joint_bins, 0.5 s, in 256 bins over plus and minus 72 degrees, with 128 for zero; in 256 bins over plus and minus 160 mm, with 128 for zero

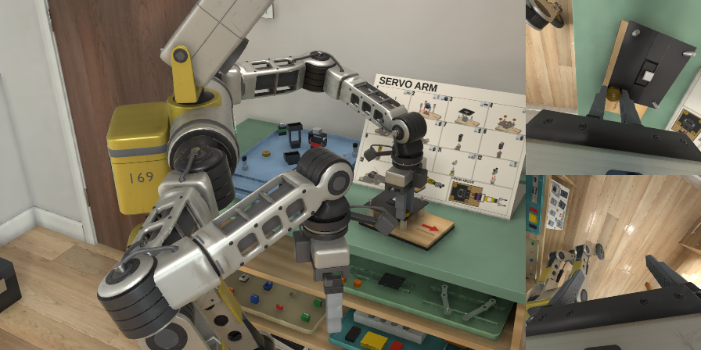R joints 98 110 -74 133 -75 109 -154, 220 -409 249, 0 0 -100, 0 -100 0, 110. L joints 86 25 -101 84 -92 77 -164, 487 100 71, 0 0 -100, 68 73 0, 23. Torso joints 413. Base. Camera 90 -1194 876, 5 88 -46, 99 -9 -6

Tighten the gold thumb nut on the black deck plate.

128 128 128 128 128 128 128 255 128 128 129 128 128 128 152 89 128 128 128 128
